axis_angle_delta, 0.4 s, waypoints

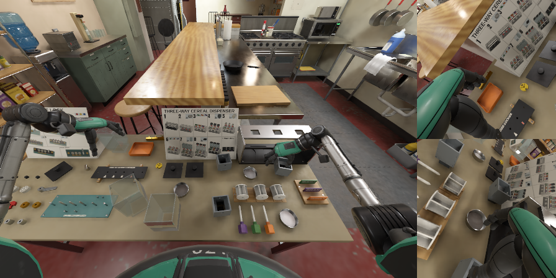R 475 -334 919, 0 0 -100, 14 99 0, 80, tips 15 -1 124, 24 94 126, 6 94 125, -10 40 66, -21 39 59. L 454 386 1091, 1 1 -100, -90 43 0, 96, tips 15 12 123, 21 -106 124, 4 -106 125, -13 -107 122, -28 -104 102. Base. Head 0 45. Camera 84 0 1484, 70 0 -71, 0 -100 0

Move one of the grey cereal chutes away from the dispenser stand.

right position: 1.8 -4.2 2.2; rotation: -0.20 -0.95 -0.24 14.6; gripper: 8.0; thumb: 0.0 -0.1 0.0; index: 0.0 0.0 0.0; middle: 0.1 0.0 0.0; ring: 0.0 0.0 0.0; little: 0.0 0.0 0.0
head: -0.1 0.0
